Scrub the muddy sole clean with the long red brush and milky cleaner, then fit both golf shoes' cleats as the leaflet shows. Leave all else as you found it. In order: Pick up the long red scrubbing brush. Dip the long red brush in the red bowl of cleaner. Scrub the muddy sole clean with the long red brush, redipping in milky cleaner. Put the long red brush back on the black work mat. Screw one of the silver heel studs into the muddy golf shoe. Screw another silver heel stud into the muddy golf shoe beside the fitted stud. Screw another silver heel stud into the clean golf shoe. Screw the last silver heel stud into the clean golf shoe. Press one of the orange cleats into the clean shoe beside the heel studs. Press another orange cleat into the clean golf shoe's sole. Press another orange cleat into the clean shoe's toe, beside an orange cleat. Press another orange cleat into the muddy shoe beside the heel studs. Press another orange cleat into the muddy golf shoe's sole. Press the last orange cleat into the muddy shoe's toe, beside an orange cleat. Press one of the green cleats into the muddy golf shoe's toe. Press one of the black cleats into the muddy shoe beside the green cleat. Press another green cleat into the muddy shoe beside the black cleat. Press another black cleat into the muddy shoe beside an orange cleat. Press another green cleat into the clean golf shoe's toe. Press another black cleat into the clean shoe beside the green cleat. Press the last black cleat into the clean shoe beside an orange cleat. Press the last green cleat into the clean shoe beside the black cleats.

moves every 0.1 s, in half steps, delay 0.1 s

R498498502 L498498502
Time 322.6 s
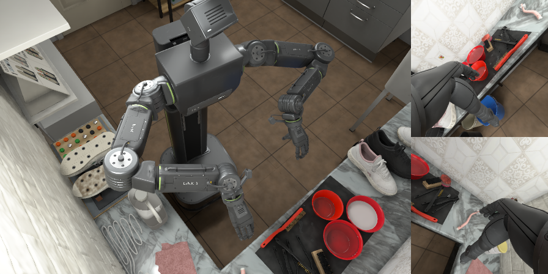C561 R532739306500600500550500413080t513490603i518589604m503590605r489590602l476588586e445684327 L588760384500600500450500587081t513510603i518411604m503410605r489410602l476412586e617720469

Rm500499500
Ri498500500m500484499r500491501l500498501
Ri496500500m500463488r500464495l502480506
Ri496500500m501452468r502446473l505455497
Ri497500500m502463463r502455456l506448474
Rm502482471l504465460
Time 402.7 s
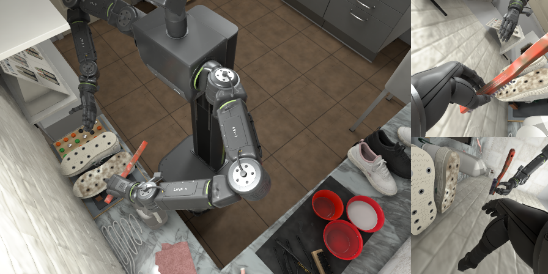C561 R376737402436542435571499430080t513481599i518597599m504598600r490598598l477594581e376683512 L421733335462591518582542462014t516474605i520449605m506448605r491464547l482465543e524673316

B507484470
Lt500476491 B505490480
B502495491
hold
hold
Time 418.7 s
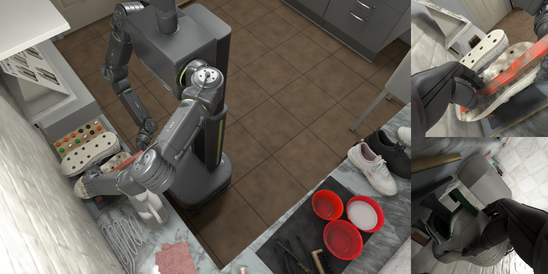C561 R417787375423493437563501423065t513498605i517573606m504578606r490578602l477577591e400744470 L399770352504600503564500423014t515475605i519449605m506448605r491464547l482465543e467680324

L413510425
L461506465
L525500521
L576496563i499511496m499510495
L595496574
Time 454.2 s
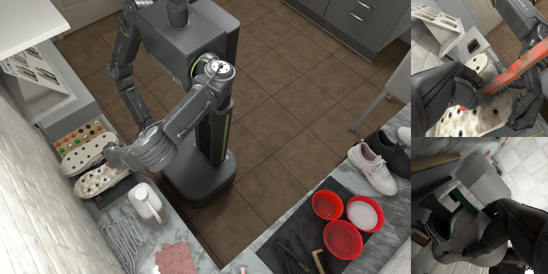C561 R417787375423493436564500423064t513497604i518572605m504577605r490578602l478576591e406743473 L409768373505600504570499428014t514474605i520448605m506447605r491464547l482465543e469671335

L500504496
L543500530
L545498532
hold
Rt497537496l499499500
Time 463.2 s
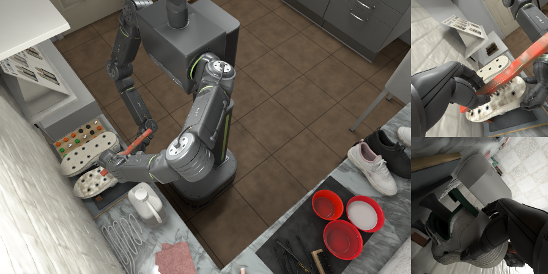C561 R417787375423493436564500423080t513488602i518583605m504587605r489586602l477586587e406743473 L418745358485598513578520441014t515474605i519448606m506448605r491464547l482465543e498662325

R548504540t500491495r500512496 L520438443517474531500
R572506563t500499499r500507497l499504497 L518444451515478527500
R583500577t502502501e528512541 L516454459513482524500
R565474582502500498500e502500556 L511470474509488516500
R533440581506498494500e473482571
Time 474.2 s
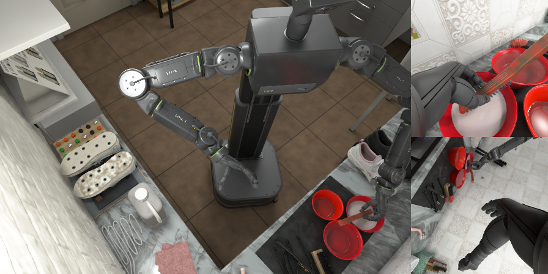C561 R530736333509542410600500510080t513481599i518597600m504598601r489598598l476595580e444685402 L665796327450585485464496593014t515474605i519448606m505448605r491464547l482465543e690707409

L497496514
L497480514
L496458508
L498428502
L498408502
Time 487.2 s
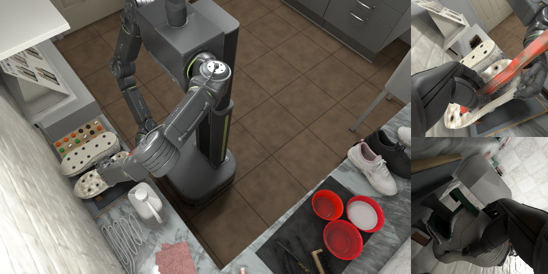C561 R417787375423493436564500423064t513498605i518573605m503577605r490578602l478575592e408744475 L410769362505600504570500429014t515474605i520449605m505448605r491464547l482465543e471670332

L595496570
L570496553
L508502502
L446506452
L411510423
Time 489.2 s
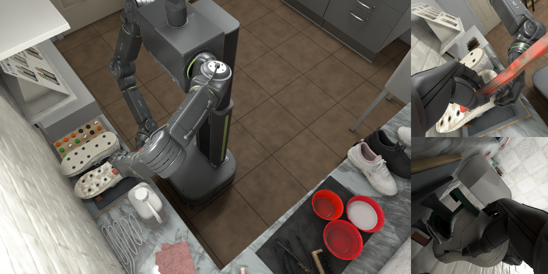C561 R417787375423493436564501423064t513498605i518573605m503577605r489578602l477575592e408744475 L421768369504600504570500429014t514474605i520449605m505448605r491464547l482465543e475666330

L409510425
L434508446
L498502498
L558498548
L593494577
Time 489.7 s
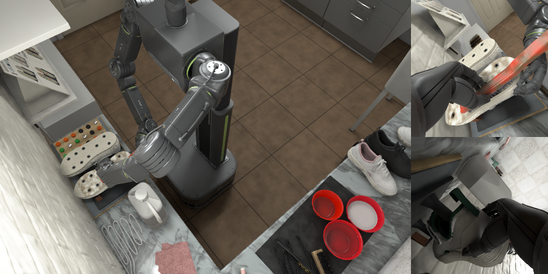C561 R417787375423493436564501423064t513498605i518573605m503577605r489578602l477575592e408744476 L414769363505600504570500429014t514474605i520449605m505448605r491464547l482465543e473669331

L568496557
L506502506
L463506469
L461506467
hold
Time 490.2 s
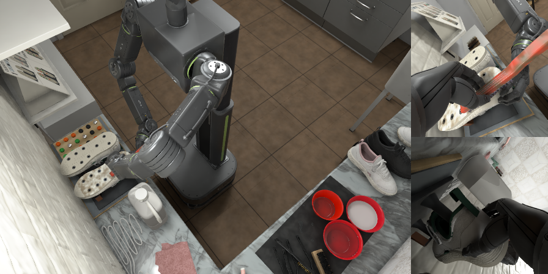C561 R417787375423493436564501423064t513498605i518573605m503577605r489578602l477575592e408744475 L417768366505600504570500429014t515474605i520449605m505448605r491464547l482465543e474668331

L494502496
hold
hold
Rt499528499i500487500m500492500r501496500 L500476500e512490496
Rt499510501i500496500m500497500r500499500l500499500 L498448498e518470495
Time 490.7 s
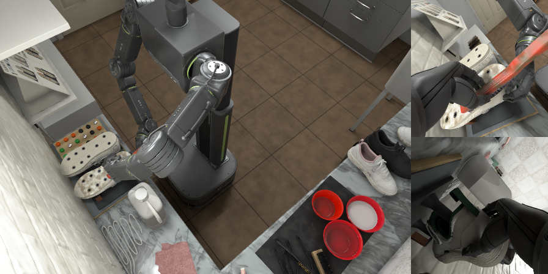C561 R417787375423493436564500423064t514498605i518574606m503577605r489578602l477575592e408744475 L416768365505600504570500429014t515474605i520449605m505448605r491464547l482465543e474667331

Rt500499500i500501500m500501500r500501500l500501500 L498420492504496506500e536454491
Rt500499500i500501500m500501500r500502500l500502499 L497410484506492512500e552452486
Rt499499500i500502500m500502500r500503500 L501414478511488520500
Rt499499500i500503500m500503500r500503500l500503499 L503424472515484525500
Rt499496499i500507500m500507500r500507500l499508497 L505432468519480529500
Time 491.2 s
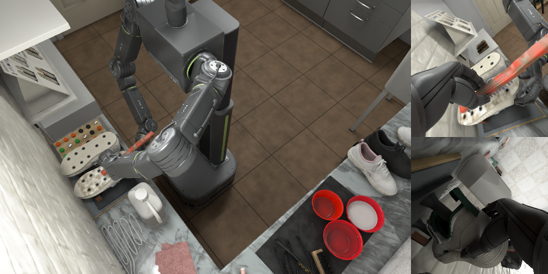C561 R417787375423493436564500423070t514494604i518576606m503579605r489581602l477576591e408744475 L415751362495599509574510433014t515474605i520449605m505448605r491464547l482465543e486660327

R504500504t499489496i500515498m500512499r500508499l498516492 L505436464519478531500
R523502519t499483492i500519495m500516496r500515496l499516490 L505436464519478531500
R548504542t498487494i500514494m500513495l500511493 L505438466519478531500
R575504565t499495497l501504497 L505442470517480527500
R587500581t500501500l500503498 L505454476515484523500
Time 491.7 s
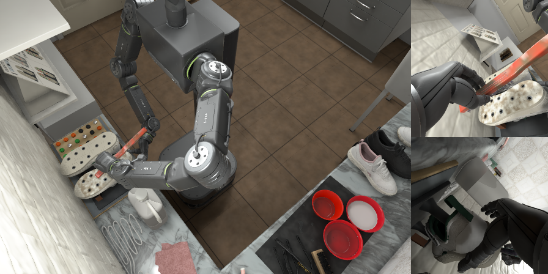C561 R423787380423494436564500423080t512479598i518595600m503597601r489597598l477592583e410745479 L415738354471594520578535448014t515474605i520449605m505448605r491464547l482465543e508667323

R565472586502500498500t502503501i500502499r501501499l500503498 L503470486509490516500
R527440583504500494500e475484579 L500486494
R487410577508502490500e447464590 L498494500
R461394572508502488500t499500500e435450590
R446386566508502488500e433438589
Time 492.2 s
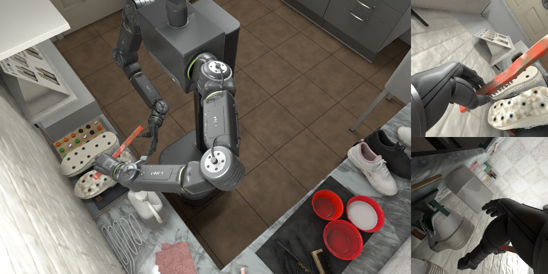C561 R428776397423501437563500423080t514482599i518597599m503598600r490598597l477595581e406742496 L415734352464591522578542453014t515474605i520449605m505448605r491464547l482465543e513670323

R438386564508502488500e433428585
R428394561510502488500
R416402559511500486500
R402414554513500483500
R390424552513500481500
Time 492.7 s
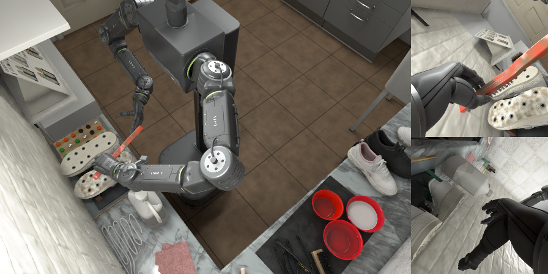C561 R413755410423515437563500423080t513482599i518597599m503598600r490598597l477595581e392724514 L415734352464591522578542453014t515474605i520449605m505448605r491464547l482465543e513670323

R386432550515500479500
R384436548515500479500
R384438548515502479500
R384440546515502479500
R396444542513502481500
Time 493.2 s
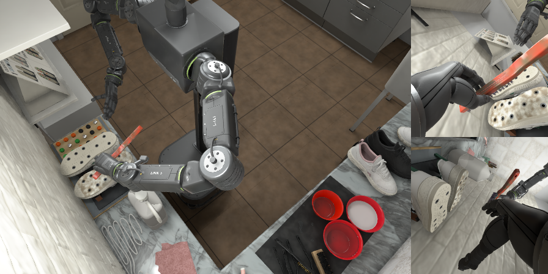C561 R388742420427534440563499422080t513482599i518597599m503598600r490598597l477595581e385695529 L415734352464591522578542453014t515474605i520449605m505448605r491464547l482465543e513670323

R413454535511500486500
R445470522508500490500
R472484511
R492494504
hold
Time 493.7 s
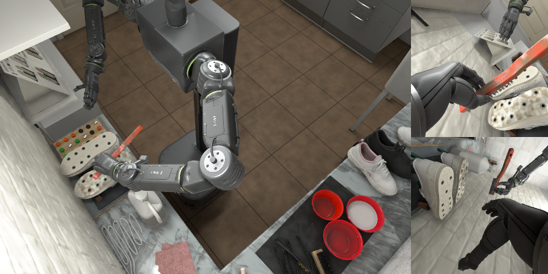C561 R376736424430543442563499422080t513482599i518597599m503598600r490598597l477595581e387684534 L415734352464591522578542453014t515474605i520449605m505448605r491464547l482465543e513670323

hold
hold
hold
Li498514495
hold
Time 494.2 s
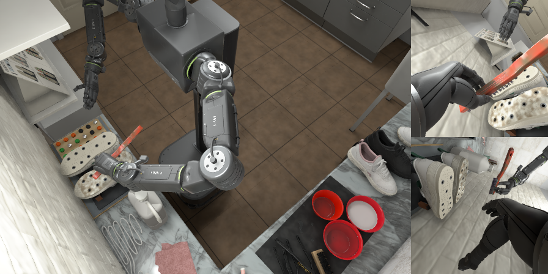C561 R376737425430542443563499422080t513482599i518597599m503598600r490598597l477595581e387684534 L415734352464591522578542453014t515474605i520449605m505448605r491464547l482465543e513670323

hold
B500501502
B499506509
B497512519
B495519529
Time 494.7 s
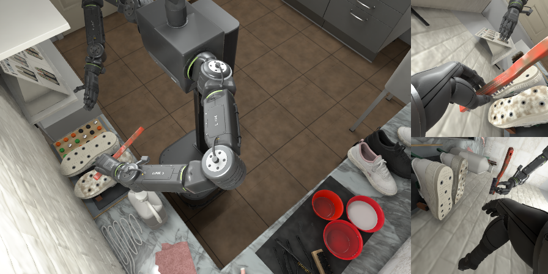C561 R378737421432542441565499424080t513482599i518597599m503598600r490598597l477595581e387684530 L419734350463591520579542455014t514475605i521449606m505448605r491464547l482465543e519670322

R510496498 B494525539
B493532548
B491537557
B489541564
B488544570
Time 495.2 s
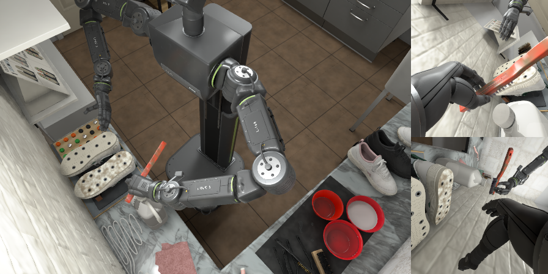C561 R401737391444542429578499437080t513482599i518597599m503598600r490598597l477595581e388684500 L454734328460591514586542471014t514475605i521449606m505448605r491464547l482465543e556670320

B487548575
B486550579
B485552582
B485553583
B485553583
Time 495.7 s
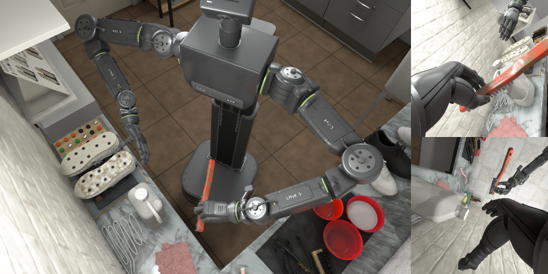C561 R445737354466542416593499462080t513482599i518597599m503598600r490598597l477595581e402684456 L514734309458591502591542496014t514475605i521449606m505448605r491464547l482465543e615670331

B485552582
B486550579
B487547575
B488544570
Lt503476491i497514494 B489540563
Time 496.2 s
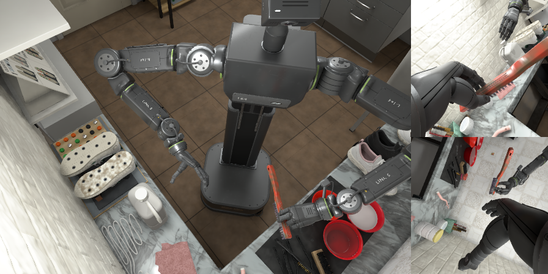C561 R497736332491542410599499490080t513482599i518597599m503598600r490598597l477595581e427684417 L576734308459590490588543522014t514475605i521449606m505448605r491464547l482465543e666670357

B491536555
B492531547
B494525539
B496518529
B497511518
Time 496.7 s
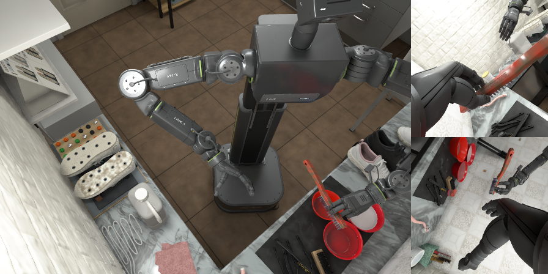C561 R530736327506542410600499506080t513482599i518597599m503598600r490598597l477595581e446684399 L611734316461590483583543536014t515475605i520449605m505448605r491464547l482465543e692670378

B499505508
hold
hold
hold
hold
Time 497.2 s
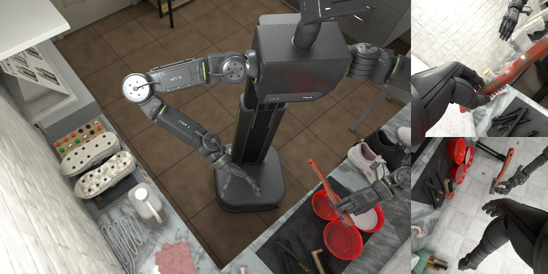C561 R531737326507542410600499507080t513482599i518597599m503598600r490598597l477595581e448684397 L613734316462591483583542537014t515475605i520449605m505448605r491464547l482465543e694670380

hold
Rm500499500
Rt500501501i499498501m500490502r500495502
Rt500504503i497495503m500458494r500468502l501485508
Rt500507504i496493504m502443474r501442483l503456505
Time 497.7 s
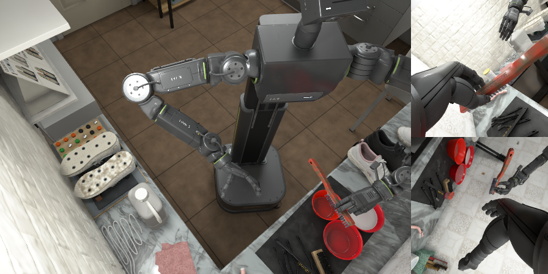C561 R532737326507542410600499507080t513482600i517596600m503585602r490590600l477593583e448684397 L613734316461591482583542537014t515475605i520449605m505448605r491464547l482465543e694670380

Rt500507503i496493503m502452462r501443461l505440484
Rt500505502m502477468r500467458l504453463
Rl502479464
Rm500499494l500497481
Rr501500496l501500496
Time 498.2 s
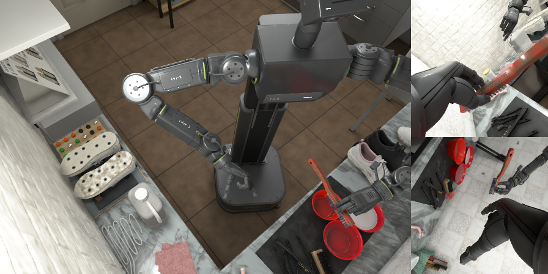C561 R532737326507542410600499507061t513489603i513589603m505537564r491534557l482532553e448684398 L613734316461591482583542537014t515475605i520449605m505448605r491464547l482465543e694670380

Rr500500498l501500498
hold
Rt500502501i500499501
R504500502504504496500 L498500504494504502500
R510502500510510490500i500497501l500501499 L494504506484508505500
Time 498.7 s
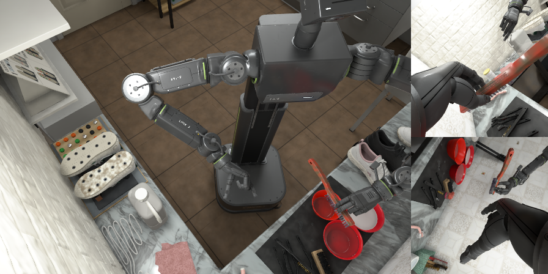C561 R532737326507543410600499507059t513491604i513589604m505537562r491534556l482532551e448684397 L613734316461590482583543536014t515475605i520449605m505448605r491464547l482465543e694670380

R516502497517518481500t500502501i500497501 L488508508474516507500
R522502497523522477500i500499500l500501499 L484512509468520507500
R524502497525526475500t500503501i500497501 L484512509462520509500
R524504497527526473500t500506502i500491502r500500499l500500499 L484512511460518511500
R524504495525526473500t500501500i500497500r501500500 L484512511458518512500
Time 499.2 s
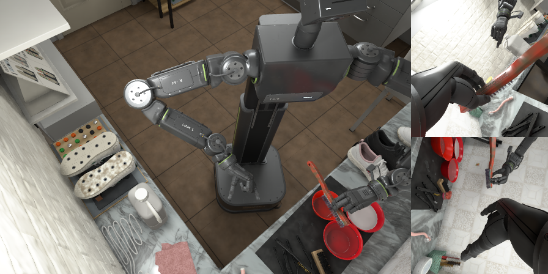C561 R536738325501556417598483490053t513494605i513583606m505537562r491534555l482533550e450689393 L610736317453582468583553515014t515475605i520449605m505448605r491464547l482465543e695682383

R524504495525526473500t500503501i500498501r501500500 L484512513458516514500
R524504495525526473500t500511501i500490501m500500499r500500499l500500499 L484512511458512514500
R524504495527526473500t500502500i500497500m501500500r499500500l500500501 L484514511457508516500
R524504495527526473500t500501499i500499499l500500501 L484514511457504516500
R522504495527528473500t500498498i500503498m500500501r500500501 L484514511457502518500
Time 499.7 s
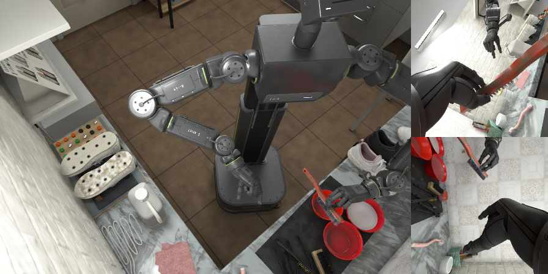C561 R541740324499571430589468467044t513500605i513576606m506537562r491534555l482533550e453695388 L606738319442564450578562490014t515475605i520449605m505448605r491464547l482465543e695697388

R522504495525528473500t500501499i500499499 L484512509459496518500
R522504495525528471500t500503500i500496500 L484512509461492519500
R524504495525526471500t500505500i500495500 L486512509461486521500
R522504495527526473500t500505500i500494500 L486514509463484523500t501475490m500509496
R522504495527526473500 L486514509465478523500
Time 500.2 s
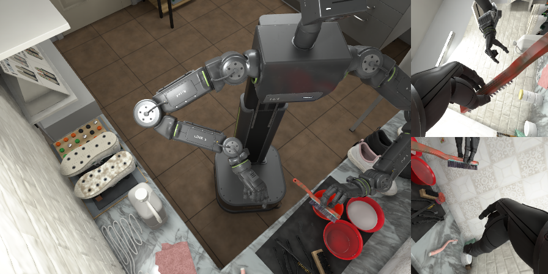C561 R546741323502583445572460443038t513504605i513572605m505537562r492534556l482533550e457701383 L603740319438538431570567475014t515475605i520449605m505448605r491464547l482465543e691712395

R522504495527526473500t500504500i500495500 L486512507469474523500
R522504493525526473500t500504500 L488512506475470523500
R522504493525526473500i500496500e523522477 L488510506479468525500
R522506495525526473500t500504500i500496500e523520477 L488512506481466525500
R522506495527528473500t500504500i500496500 L488512506481464525500
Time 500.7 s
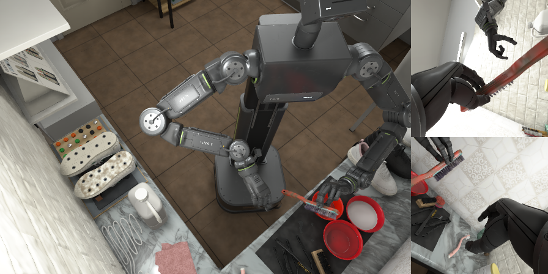C561 R550743322511591461551461424030t513509604i513566605m505537563r492534556l482533550e461706379 L601742320450514415563574476014t514475605i520449605m506448605r491464547l482465543e682728406

R520506495527528473500t500505500i500496500 L488512506483462525500
R520506493527526473500t500504500 L488510506485462523500
R520506495525526473500t500504500 L488510504489460520500
R520506495525526473500t500509499i500491499m500500499r500500499l500500499 L488510506491458518500
R520506495525528473500t499500500i499500500m500499500r499500500 L488510506493458518500e412550547
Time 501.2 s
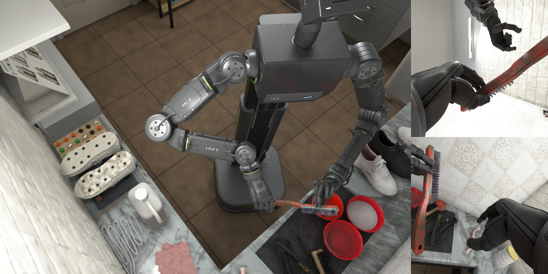C561 R555744321523594476528470409020t513516604i513561605m505537562r492534555l482533550e466711376 L599744320475499403556581484014t514475605i520449605m506448605r491464547l482465543e666742417

R520506495527526473500t499500500i500501500r499500500 L488510506493456516500t503475490e410544543
R522506495527526473500m500500501r500500501l501500500 L488510504495460514500e413536535
R522508493527526471500i500502500 L490508504496466512500
R520508493525528473500 L494506504498476508500
R522508495525528473500 L498502504498488506500
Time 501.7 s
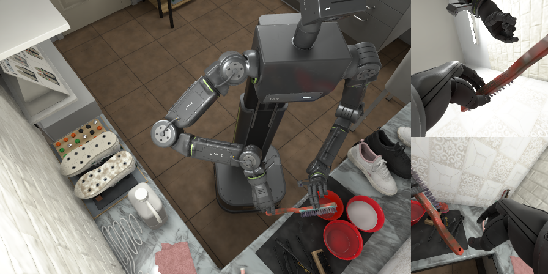C561 R560746319539591488504485401021t512516604i513563605m505536563r492534556l482533550e471716374 L598746320502494400550586495014t514475605i520449605m506448605r491464547l482465543e649749424

R522508497525526473500
R522506497525526473500 L500498502
R520506497525524475500
R516506497521522479500
R510504500513514485500
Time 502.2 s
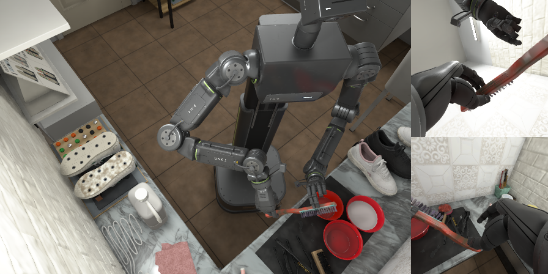C561 R565747319554584496485505401021t512516604i513563605m505537563r492534556l482533550e475721373 L598746320504493400549587496014t514475605i520449605m506448605r491464547l482465543e647750425

R506502500
hold
Lt504475490
hold
hold
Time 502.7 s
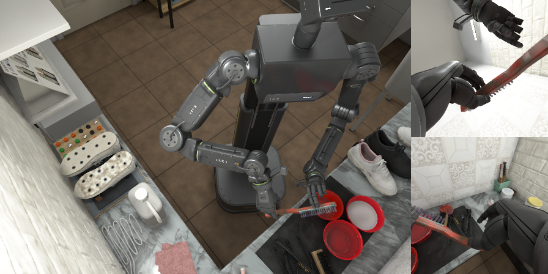C561 R565748318557582496482508402021t512516604i513563605m505537563r492534556l482533550e476722373 L598746321504493400549587496014t515475605i520449605m506448605r491464547l482465543e647750424

R524504503502500500500e519506485
R548510504502500502500
R566518506502500502500
R570526503502500502500
R558532504502500502500
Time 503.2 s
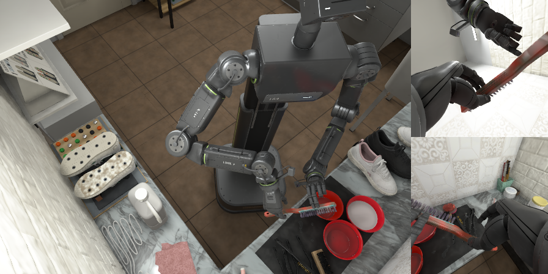C561 R574751318556583498482509402021t512516604i513563605m505537563r492534556l482533550e484726370 L598746320504493400549587496014t515475605i520449605m506448605r491464547l482465543e647750424

R542534502
R526528503
R516522503
hold
hold
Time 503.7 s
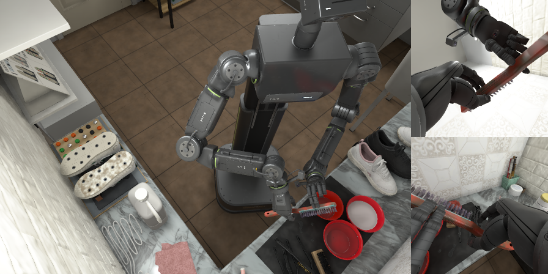C561 R581756319555583498482510402021t512516604i513563605m505537563r492534556l482533550e490730369 L598746321504493400549587496014t515475605i520449605m506448605r491464547l482465543e648750425

hold
hold
Rt500505500i500496500
hold
Rt500505500i500496500
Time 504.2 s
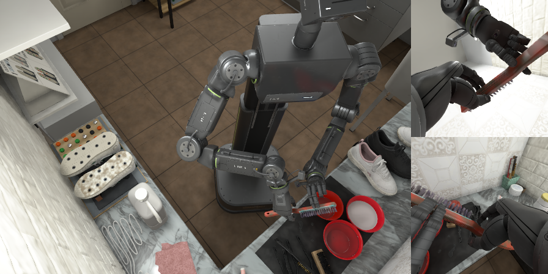C561 R581757319556583498482510402017t512519604i513560605m505537563r492534556l482533550e490730369 L598746321503493400549587496014t515475605i520449605m506448605r491464547l482465543e648750425

Rt500504500i500496500
Rt500504500i500496500
Rt500504500i500496500
Rt500504500i500495500
Rt500504500i500495500
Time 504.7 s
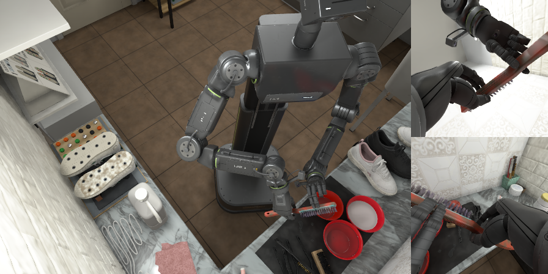C561 R581757319555583498482510402008t513525604i513555605m505537563r492534556l482533550e490730369 L598746321503493400549587496014t515475605i520449605m506448605r491464547l482465543e648750425

Rt500504500i500495500
Rt500504500i500495500
Rt500504500i500495500
Rt500504499i500496499m500500499r500500499
Rt501512496i502488496m500500498r500500498l500500499
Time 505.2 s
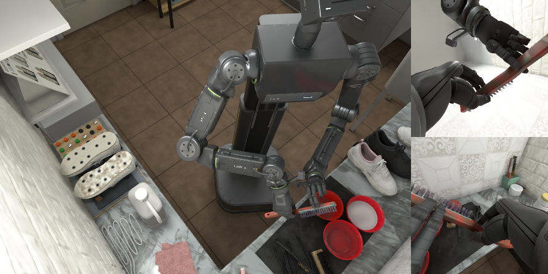C561 R581757319555583498482510402003t512527605i513550606m505537563r492534556l482533550e490730369 L598746320504493400549587496014t515475605i520449605m506448605r491464547l482465543e647750424

Rt502520492i503481491m500500497l500500498
Rt503522490i504479490r500500497
Rt502522491i502477489m500500497l501500498
Rm500500497r500500498l501500498
Rt503522491r500500498
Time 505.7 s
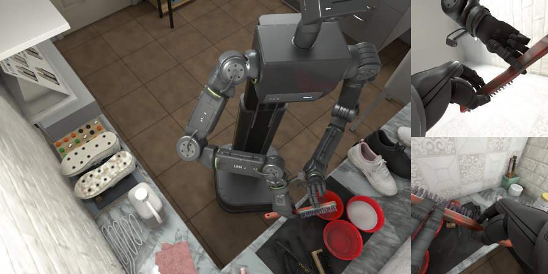C561 R581757319556583498482510402001t512529604i514549605m505537559r492534552l483533547e490730369 L598746321504493400549587496014t516475605i520449605m506448605r491464547l482465543e647750425

Ri504479490m500500497r500500498l500500498
hold
Rm500500497r500500498l500500498 Lt502481493i498510496m499507497
Lt500493498i499504499m500502499
Lt500501500i500499500m500499500
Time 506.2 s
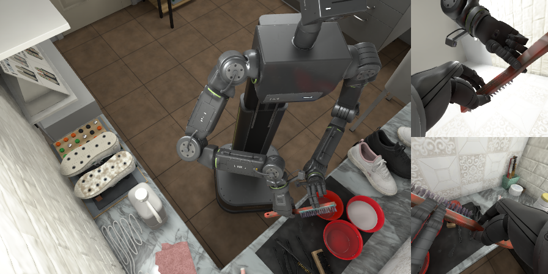C561 R581757319556583498482510402001t512529604i513549605m505537555r492534550l482533545e490730369 L598746320504493400549587496014t516475605i520449605m506448605r491464547l482465543e647750424

Rt505522491m500501498r500501498l500501499 Lt500501500i500499500m500499500
Lt500502500i500498500m500498500
Lt500502500i500498500m500498500
Lt499505500i500495500m500495500r500501501l500500501
Lt498507499i500491500m500492500r500501504l500501503
